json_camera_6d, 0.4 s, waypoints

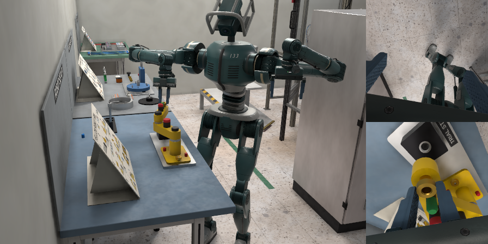R -97 -104 1848, -5 99 9, 98 6 -16, 26. L 443 -115 1561, -1 94 35, -98 -7 18, 110. Base. Camera 1608, 0 -94 -35
{"right": {"position": [-0.097, -0.104, 1.848], "rotation": [0.170, -0.078, 0.982, 0.984, 0.065, -0.165], "gripper": 0.026}, "left": {"position": [0.443, -0.115, 1.561], "rotation": [-0.193, 0.346, -0.918, -0.981, -0.074, 0.178], "gripper": 0.110}, "base": [0.000, 0.000, 0.000]}

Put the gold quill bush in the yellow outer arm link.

{"right": {"position": [-0.097, -0.093, 1.852], "rotation": [0.169, -0.077, 0.983, 0.984, 0.065, -0.164], "gripper": 0.000}, "left": {"position": [0.443, -0.115, 1.560], "rotation": [-0.193, 0.346, -0.918, -0.981, -0.074, 0.178], "gripper": 0.110}, "base": [0.000, 0.000, 0.000]}
